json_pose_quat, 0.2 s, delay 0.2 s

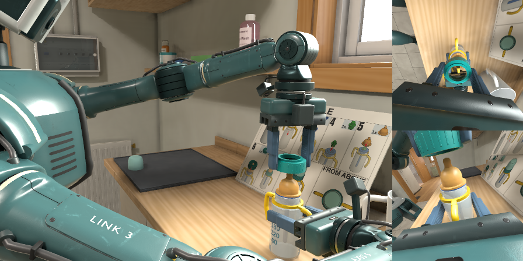R 533 -52 965, -30 95 -9, 95 30 1, 59. L 533 -53 1071, 0 0 -100, 100 1 0, 58. Base. Camera 230 -571 1244, 22 96 -19, 97 -22 0
{"right": {"position": [0.533, -0.052, 0.965], "rotation": [0.542, -0.435, -0.596, -0.401], "gripper": 0.059}, "left": {"position": [0.533, -0.053, 1.071], "rotation": [0.001, 0.705, 0.709, -0.002], "gripper": 0.058}, "base": [0.000, 0.000, 0.000]}

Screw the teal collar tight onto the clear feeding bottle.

{"right": {"position": [0.533, -0.052, 0.964], "gripper": 0.046}, "left": {"position": [0.534, -0.052, 1.064], "rotation": [0.002, 0.705, 0.709, -0.003], "gripper": 0.044}}
